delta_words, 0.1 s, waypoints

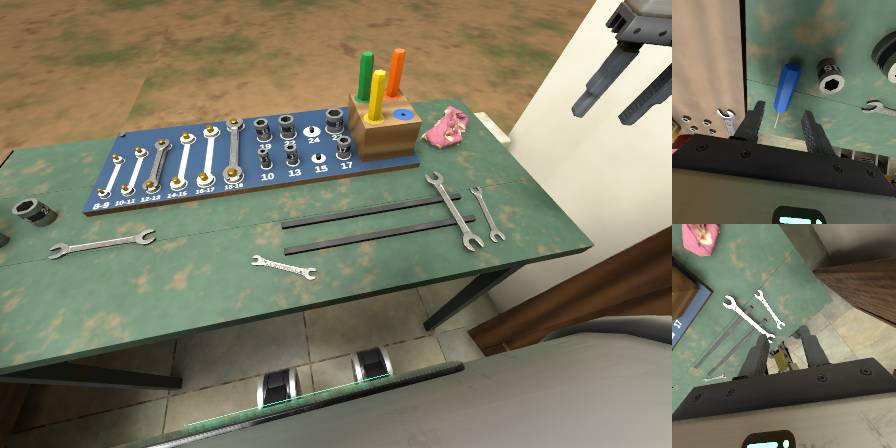R 339 173 297, 0 100 0, 95 0 -32, 43. L -635 327 176, 9 93 -36, 97 -1 23, 52. Base. Head -12 55. Camera 389, 0 82 57, 100 0 0

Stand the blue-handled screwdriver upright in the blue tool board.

R right 0 L right 0 tipaway 0 B500500500 E500499
